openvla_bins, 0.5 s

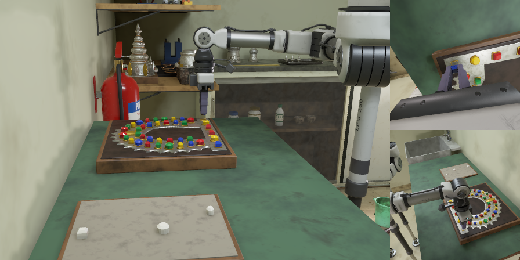R 27 -66 1261, 0 96 28, 12 28 -95, 15. Base. Camera 364, 1 -96 -28

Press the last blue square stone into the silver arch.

128 141 132 128 126 127 0 128 128 128
